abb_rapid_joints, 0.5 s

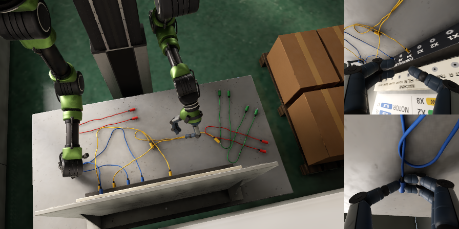R joints 7 -5 84 -27 -111 -22, 357 -333 851, 7 -21 -97, 95 30 0, 6, tips 0 -11 128, 12 13 129, -12 12 130. L joints 5 -37 138 -8 -51 -126, 361 198 1064, 38 -38 -84, 71 70 1, 25, tips 0 22 129, 12 -20 130, -12 -20 130. Torso joints 807. Base. Camera 694 88 2153, -37 8 -93, 19 98 0
T_ROB_R: MoveAbsJ [7.5,-5.2,84.1,-27.1,-110.9,-22.4], vmax, fine, tool0;
T_ROB_R: g_MoveTo 6.2;
T_ROB_R: Set_thumb [0.0,-10.9,127.5];
T_ROB_R: Set_index [11.5,12.6,129.3];
T_ROB_R: Set_middle [-11.5,12.0,130.4];
T_ROB_L: MoveAbsJ [4.6,-37.5,137.8,-7.6,-50.7,-125.7], vmax, fine, tool0;
T_ROB_L: g_MoveTo 24.9;
T_ROB_L: Set_thumb [0.0,21.7,129.2];
T_ROB_L: Set_index [11.5,-20.5,130.3];
T_ROB_L: Set_middle [-11.5,-20.1,130.5];
Set_torso [807.0];
Set_base [0.0,0.0,0.0];

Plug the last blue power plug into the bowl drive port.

T_ROB_R: MoveAbsJ [7.1,-9.1,92.1,-28.1,-110.0,-24.6], vmax, fine, tool0;
T_ROB_R: g_MoveTo 0.0;
T_ROB_R: Set_thumb [0.0,1.9,119.3];
T_ROB_R: Set_index [11.5,1.9,123.9];
T_ROB_R: Set_middle [-11.5,-0.6,123.4];
T_ROB_L: MoveAbsJ [4.6,-37.5,137.8,-7.6,-50.7,-125.8], vmax, fine, tool0;
T_ROB_L: g_MoveTo 24.6;
T_ROB_L: Set_thumb [0.0,22.4,129.7];
T_ROB_L: Set_index [11.5,-21.1,130.5];
T_ROB_L: Set_middle [-11.5,-20.5,130.7];
Set_base [0.2,0.0,0.0];
